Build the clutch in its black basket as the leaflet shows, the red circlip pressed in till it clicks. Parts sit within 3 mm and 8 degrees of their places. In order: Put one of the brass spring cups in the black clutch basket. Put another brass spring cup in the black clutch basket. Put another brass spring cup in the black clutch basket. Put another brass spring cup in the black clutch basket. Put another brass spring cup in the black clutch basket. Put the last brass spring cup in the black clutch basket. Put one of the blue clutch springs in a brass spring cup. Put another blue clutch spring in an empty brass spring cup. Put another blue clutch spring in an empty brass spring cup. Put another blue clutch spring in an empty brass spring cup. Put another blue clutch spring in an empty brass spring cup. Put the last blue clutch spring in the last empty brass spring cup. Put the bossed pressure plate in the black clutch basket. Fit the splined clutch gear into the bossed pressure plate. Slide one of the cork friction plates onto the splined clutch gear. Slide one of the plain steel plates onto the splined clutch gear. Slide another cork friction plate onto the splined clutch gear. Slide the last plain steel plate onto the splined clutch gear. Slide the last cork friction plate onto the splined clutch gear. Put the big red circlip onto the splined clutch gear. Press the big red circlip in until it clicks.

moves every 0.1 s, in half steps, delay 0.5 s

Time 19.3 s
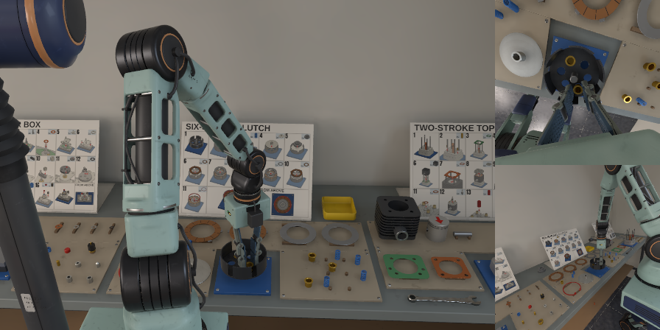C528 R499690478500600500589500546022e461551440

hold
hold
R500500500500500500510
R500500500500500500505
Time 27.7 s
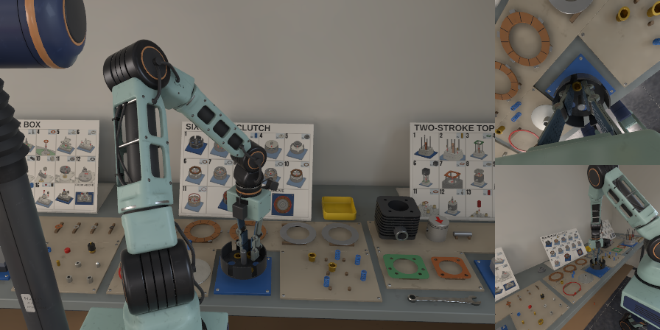C528 R500692490500600500584500446021e450560452

hold
hold
R500490500
R500476500
R500456500
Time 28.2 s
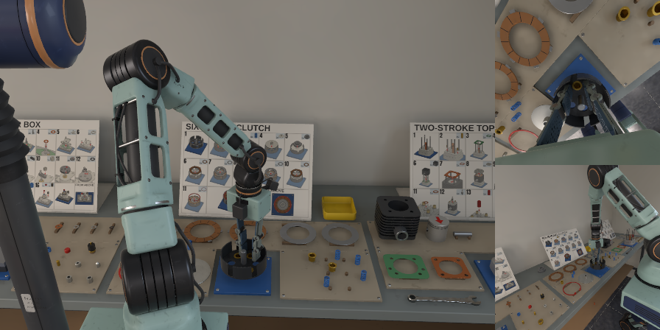C528 R500692490500600500584500446028e450560452

R500446500e488478470
R500456500e491484476
R503476502e497494489
R520490505e507504504
R539498509e517510519
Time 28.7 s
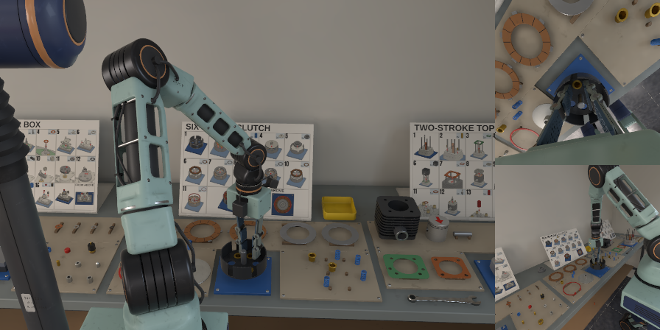C528 R500690490500600500584500446028e450559450

R570500515e535520536
R596500521e550528545
R613502524e562536549
R618504524e569540549
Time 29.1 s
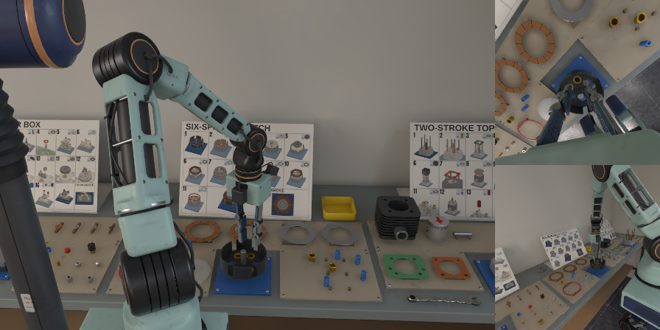C528 R500681490500600500584500446028e448555445

R609514524e568544546
R595528520501500498500
R568550514
R539564509
